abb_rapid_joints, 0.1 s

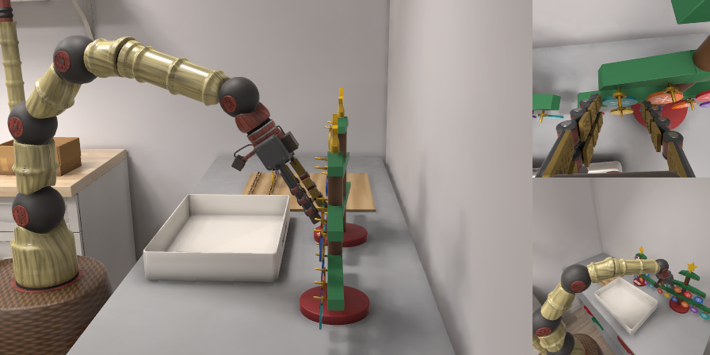R joints 36 4 32 69 13 43 -24, 656 -397 1017, 51 -18 -84, -33 -94 0, 53. Torso joints 14. Base. Camera 351 -1554 1410, 17 95 -26, 98 -18 -3
MoveAbsJ [35.8,4.2,32.2,69.1,13.1,43.5,-23.7], vmax, fine, tool0;
g_MoveTo 53.2;
Set_torso [13.8];
Set_base [0.0,0.0,0.0];

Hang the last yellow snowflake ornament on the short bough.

MoveAbsJ [35.9,3.5,32.0,69.4,13.0,44.0,-23.6], vmax, fine, tool0;
